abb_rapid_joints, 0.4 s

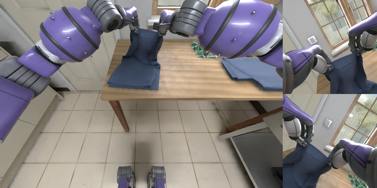R joints 119 40 -84 102 27 -60 78, 687 -88 1013, 51 14 -85, 86 0 52, 0, tips 12 45 122, 17 55 125, 3 55 125, -13 49 121. L joints 104 29 -60 94 30 -57 53, 698 22 1020, 47 -25 -85, -84 17 -52, 0, tips 16 -47 122, 19 -59 126, 4 -54 124, -12 -51 122. Torso joints 345. Base. Head 0 54. Camera 182 0 1214, 58 0 -81, 0 -100 0
T_ROB_R: MoveAbsJ [119.3,39.8,-83.6,102.0,26.8,-60.1,78.1], vmax, fine, tool0;
T_ROB_R: g_MoveTo 0.0;
T_ROB_R: Set_thumb [12.3,45.1,121.6];
T_ROB_R: Set_index [17.5,54.9,125.4];
T_ROB_R: Set_middle [3.3,54.9,125.1];
T_ROB_R: Set_ring [-12.6,49.0,121.2];
T_ROB_L: MoveAbsJ [104.1,28.6,-60.4,94.1,30.0,-57.4,52.6], vmax, fine, tool0;
T_ROB_L: g_MoveTo 0.0;
T_ROB_L: Set_thumb [16.2,-46.5,121.7];
T_ROB_L: Set_index [18.8,-58.5,125.9];
T_ROB_L: Set_middle [4.2,-54.5,124.4];
T_ROB_L: Set_ring [-12.5,-50.6,121.8];
Set_torso [345.1];
Set_base [0.0,0.0,0.0];
Set_head [-0.1,54.4];

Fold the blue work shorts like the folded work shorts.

T_ROB_R: MoveAbsJ [119.3,44.2,-84.8,116.0,26.4,-68.4,83.3], vmax, fine, tool0;
T_ROB_R: Set_thumb [18.5,66.7,110.7];
T_ROB_R: Set_index [19.8,36.8,117.6];
T_ROB_R: Set_middle [4.6,47.6,121.3];
T_ROB_R: Set_ring [-12.6,49.5,121.2];
T_ROB_L: MoveAbsJ [101.1,33.6,-59.8,108.7,29.2,-66.4,57.8], vmax, fine, tool0;
T_ROB_L: Set_thumb [18.9,-67.5,110.7];
T_ROB_L: Set_index [19.8,-39.8,118.2];
T_ROB_L: Set_middle [4.3,-48.1,121.0];
T_ROB_L: Set_ring [-12.5,-50.9,121.8];
Set_torso [342.8];
Set_base [-0.1,0.0,0.0];
